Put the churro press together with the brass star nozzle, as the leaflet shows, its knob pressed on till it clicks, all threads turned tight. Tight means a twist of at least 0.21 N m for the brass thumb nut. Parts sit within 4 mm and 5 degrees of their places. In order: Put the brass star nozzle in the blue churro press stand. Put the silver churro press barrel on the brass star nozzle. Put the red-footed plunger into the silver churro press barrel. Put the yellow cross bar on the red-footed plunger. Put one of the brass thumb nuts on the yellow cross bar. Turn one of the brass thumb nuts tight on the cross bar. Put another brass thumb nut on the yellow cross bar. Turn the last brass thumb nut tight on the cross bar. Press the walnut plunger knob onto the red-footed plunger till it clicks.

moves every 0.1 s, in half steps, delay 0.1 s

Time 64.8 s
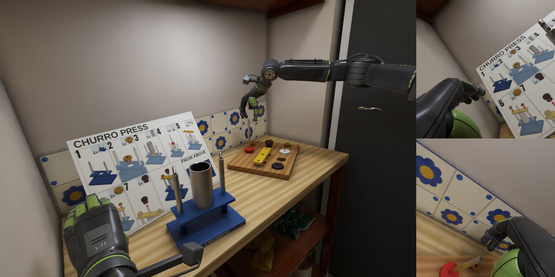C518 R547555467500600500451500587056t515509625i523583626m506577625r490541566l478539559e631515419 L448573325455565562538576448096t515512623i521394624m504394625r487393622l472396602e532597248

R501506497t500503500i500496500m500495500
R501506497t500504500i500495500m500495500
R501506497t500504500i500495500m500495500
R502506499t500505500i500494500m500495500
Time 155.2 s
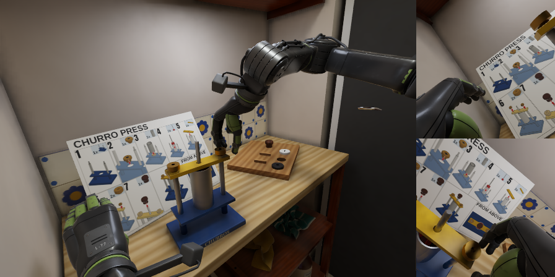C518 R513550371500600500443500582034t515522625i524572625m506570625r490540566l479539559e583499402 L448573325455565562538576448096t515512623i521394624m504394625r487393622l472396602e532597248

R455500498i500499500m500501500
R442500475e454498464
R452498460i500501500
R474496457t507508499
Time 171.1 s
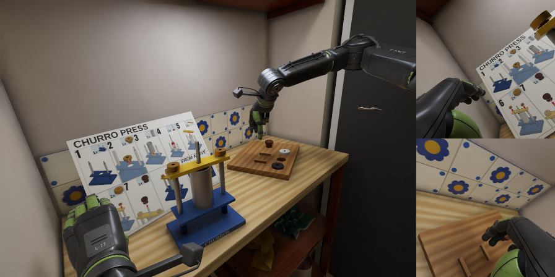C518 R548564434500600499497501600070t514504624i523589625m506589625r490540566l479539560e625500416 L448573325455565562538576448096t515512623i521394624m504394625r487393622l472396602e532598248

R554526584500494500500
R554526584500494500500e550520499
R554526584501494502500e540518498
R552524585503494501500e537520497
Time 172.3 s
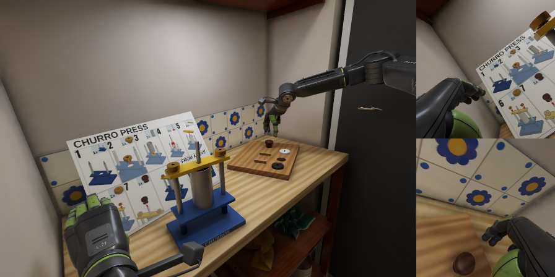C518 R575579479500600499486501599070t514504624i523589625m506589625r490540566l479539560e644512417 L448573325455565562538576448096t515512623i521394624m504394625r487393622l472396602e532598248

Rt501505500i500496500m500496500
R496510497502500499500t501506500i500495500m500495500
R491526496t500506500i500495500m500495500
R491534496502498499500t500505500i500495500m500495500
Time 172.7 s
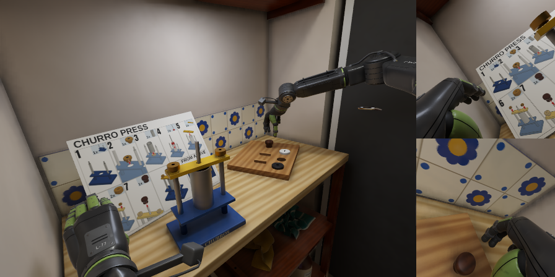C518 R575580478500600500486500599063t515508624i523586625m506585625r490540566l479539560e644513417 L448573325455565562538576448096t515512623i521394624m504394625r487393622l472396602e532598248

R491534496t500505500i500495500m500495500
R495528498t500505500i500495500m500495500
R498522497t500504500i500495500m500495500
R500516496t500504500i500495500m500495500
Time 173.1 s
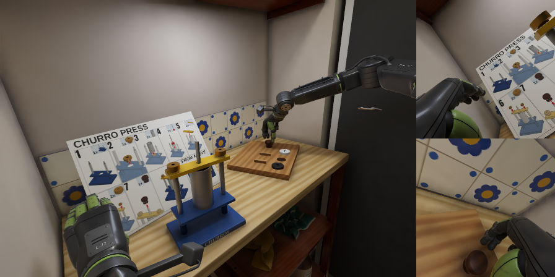C518 R573587478500600500485500599051t515514624i523579625m506579626r490540566l479539560e641515418 L448573325455565562538576448096t515512623i521394624m504394625r487393622l472396602e532598248

R501512497t500504500i500495500m500495500e494500501
Rt500504500i500495500m501495500e496496500
R499500498t500504500i500495500m501495500
Rt500504500i500495500m500494500
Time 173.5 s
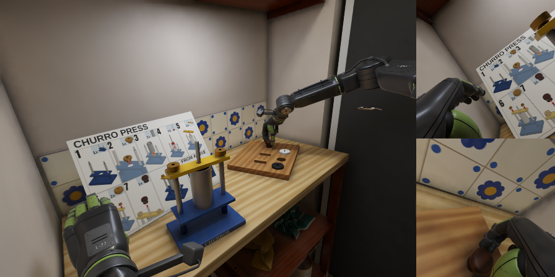C518 R573590478500600501485499599039t515519624i523573625m506573626r490540566l479539560e640516418 L448573325455565562538576448096t515512623i521394624m504394625r487393622l472396602e532597248

Rt500504500i500495500m500494500
Rt500499500i500495500m500499500
Rt500505500i500498500m500497499
Rt501520496i499493498m499491497r500500498l500501498
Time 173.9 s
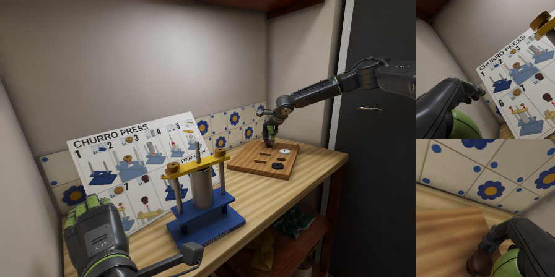C518 R573591478500600501485499599034t515520624i524568626m507569626r490540566l479539560e640516418 L448573325455565562538576448096t515512623i521394624m504394625r487393622l472396602e532597248

Rt503533490i498487496m499485494r500500497l501500497
Rt504537486i498483494m499483492r500500497l501501497
Rt504537486i498481494m500480492r500500497l501501497
Rr500500497
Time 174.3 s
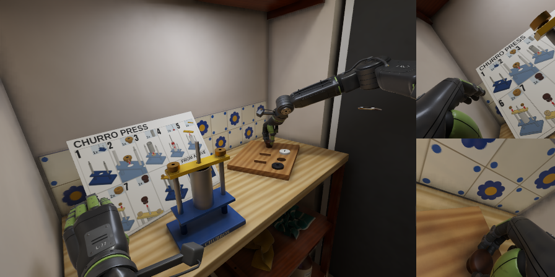C518 R573591478500600501485499599030t515523624i524568625m506568625r490540563l479539557e640516418 L448573325455565562538576448096t515512623i521394624m504394625r487393622l472396602e532597248

Rr500500497l500500498
R498498497r500501497l500500498
hold
Rr500501497l500501498
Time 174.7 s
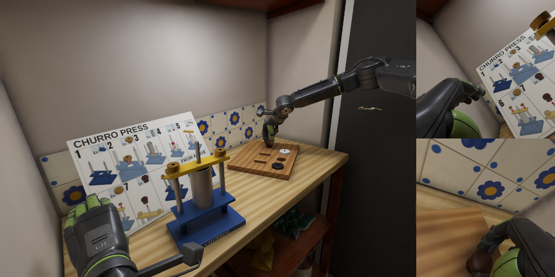C518 R573590478500600501485499599029t515523624i525567625m507568626r490540559l479540554e640516418 L448573325455565562538576448096t515512623i521394624m504394625r487393622l472396602e532597248

hold
R501496497
R501494497r500501499l500501499
R502488499
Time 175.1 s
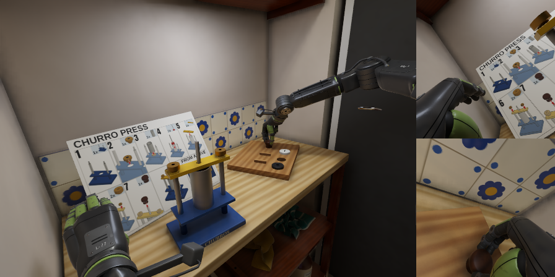C518 R573590478500600501485499599029t515523624i525567625m507568626r490541557l478541552e640516418 L448573325455565562538576448096t515512623i521394624m504394625r487393622l472396602e532597248

R502480499
R493474488
R478468464500496500500
R463462443500494500500
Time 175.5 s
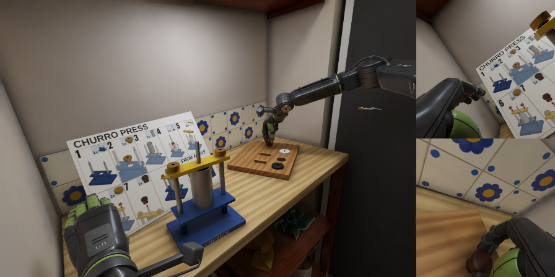C518 R573587477500600501485499599029t515523624i525567625m507568626r490542556l478542551e641515418 L448573325455565562538576448096t515512623i521394624m504394625r487393622l472396602e532597248

R452456426500494500500e488476500
R446454416500494500500e479472500
R444452412500492500500e475474500
R444452412499492498500e470476500
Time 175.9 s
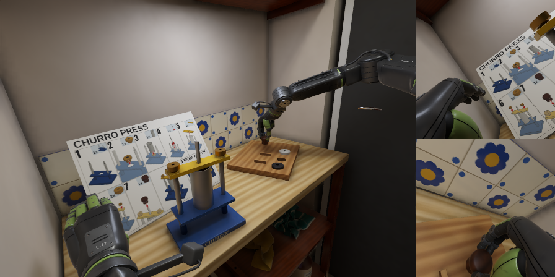C518 R563579463500600501481499598029t515523624i525567625m507568626r490542556l478542551e639510417 L448573325455565562538576448096t515512623i521394624m504394625r487393622l472396602e532598248

R442450413499492498500e463472500
R442450413498492501500e460470497
R444450412498492501500t505537486r499501499
R444450412500492500500
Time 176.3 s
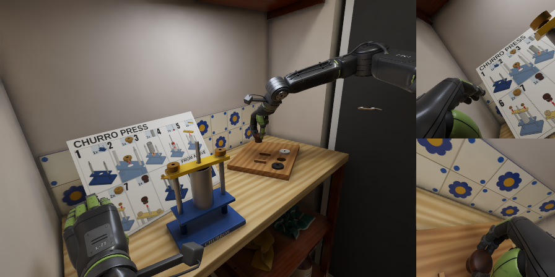C518 R550569445500600501475499597029t515523624i525567625m507568626r490542556l478542551e632504417 L448573325455565562538576448096t515512623i521394624m504394625r487393622l472396602e532598248

R445450414500492500500
R443452415500492500500e440464488
R442452413499492498500e436460483
R444450412499492498500e434464480
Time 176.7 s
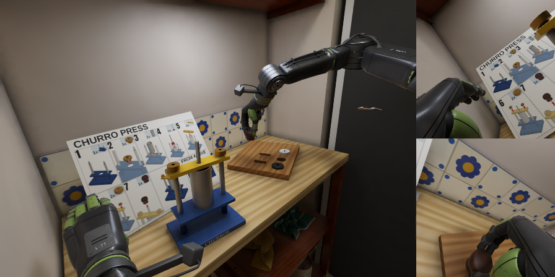C518 R538559426500600501469499595029t516523624i525567625m507567626r489543556l478542551e621498415 L448573325455565562538576448096t515512623i521394624m504394625r487393622l472396602e532598248

R445450414498492501500e436468476
R445452414498492501500e433468471
R445452414500494500500e433468466
R446452416500494500500e432470460
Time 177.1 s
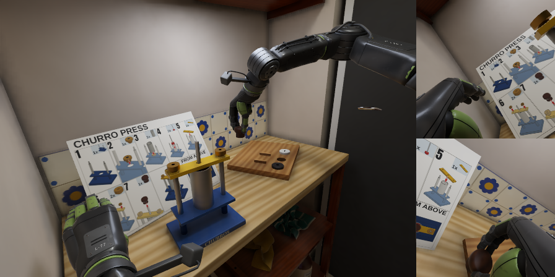C518 R526548407500600500463500593029t516523624i525567625m507567626r489543556l478542551e607490410 L448573325455565562538576448096t515512623i521394624m504394625r487393622l472396602e532597248

R444450417500492500500e434470456
R443450415500492500500e434472452
R445450414500492500500e436474447
R445452414498492501500e439478445
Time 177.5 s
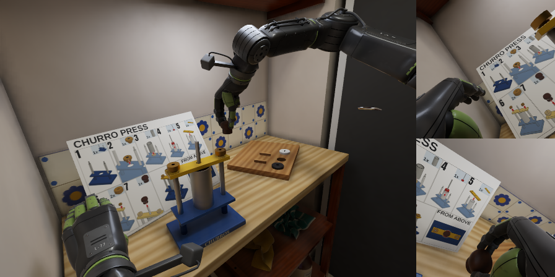C518 R513538389501600501459500591029t516523624i525567625m507567626r489543556l478542551e592483401 L448573325455565562538576448096t515512623i521394624m504394625r487393622l472396602e532597248

R446452416499490503500e442480441
R447454417501490502500e444482437
R451460420500492500500
R456472429500494500500e447508447
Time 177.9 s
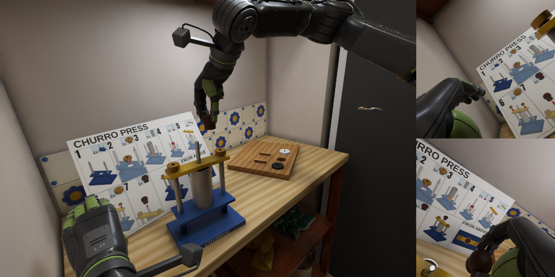C518 R501528371501600501453500588029t516523624i525567625m507567626r489543556l478542551e579479387 L447573325455565562538576448096t515512623i521394624m504394625r487393622l472396602e532597248

R467492445e456522463
R480506468499498503500
R493504488
hold
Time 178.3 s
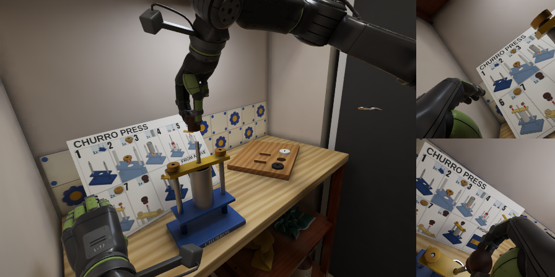C518 R492526358501600500450500587029t516523624i525567625m507567626r489543556l478542551e570481379 L447574325455565562538576448096t515512623i521394624m504394625r487393622l472396602e532598248

R504498500
hold
hold
hold
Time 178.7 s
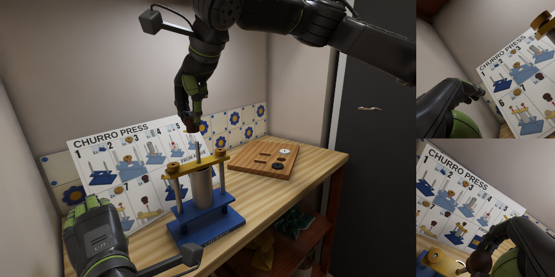C518 R492526358500600500450500586029t516523624i525567625m507567626r489543556l478542551e570481378 L448573325455565562538576448096t515512623i521394624m504394625r487393622l472396602e532598248

R504498503
hold
R505498502
hold
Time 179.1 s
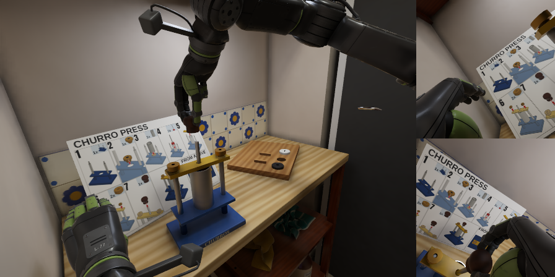C518 R492526358500600500450500586029t516523624i525567625m507567626r489543556l478542551e570481379 L447573325455565562538576448096t515512623i521394624m504394625r487393622l472396602e532598248

hold
R507508505502500499500
R511520508503500498500
R510526506
R506526503
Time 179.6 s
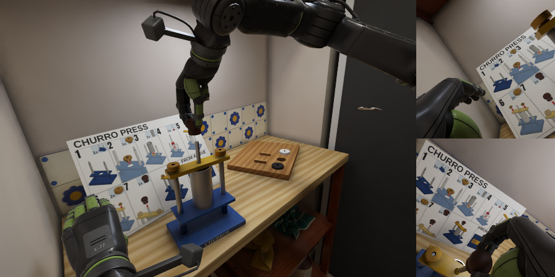C518 R493529359501600502450499586029t516523624i525567625m507567626r489543556l478542551e570482380 L447573325455565562538576448096t515512623i521394624m504394625r487393622l472396602e532598248

R504522500
R503516498
R503512498
R504512500e494514506
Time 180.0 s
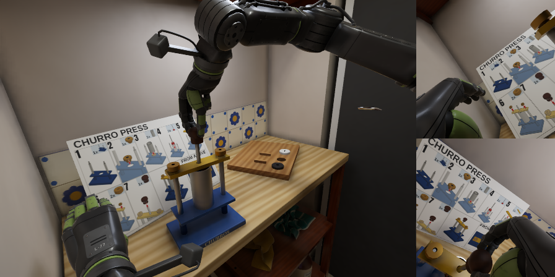C518 R494534359501600502450499586029t516523624i525567625m507567626r489543556l478542551e569484381 L447573325455565562538576448096t515512623i521394624m504394625r487393622l472396602e532598248

hold
R503500501
hold
hold
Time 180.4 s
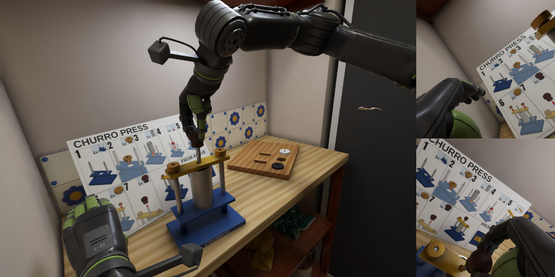C518 R494536359501600502450499586029t516523624i525567625m507567626r489543556l478542551e569486382 L447573325455565562538576448096t515512623i521394624m504394625r487393622l472396602e532597248

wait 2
R503506501
R504512500
R504514500
R504518500
